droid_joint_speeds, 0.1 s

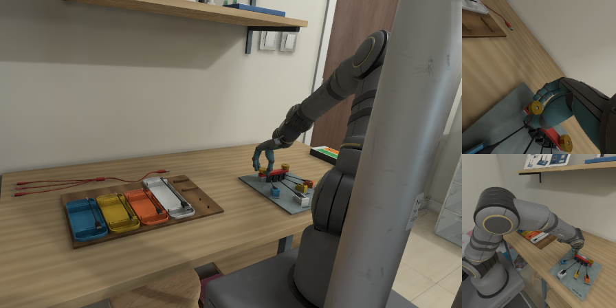R joints 65 30 38 106 10 21 -48, 496 -199 48, -1 -1 -100, 100 6 -1, 31, tips 13 17 105, 20 61 105, 6 61 105. Torso joints 470. Base. Camera -179 406 409, 77 -54 -33, -55 -83 9

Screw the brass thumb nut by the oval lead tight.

[0.03, -0.02, 0.02, 0.03, 0.02, -0.01, -0.03, 0.62, 0.000, 0.000, 0.000, 0.000, 0.000, 0.000, 0.000, 0.000, 0.000, 0.000, 0.000, 0.000, 0.00]
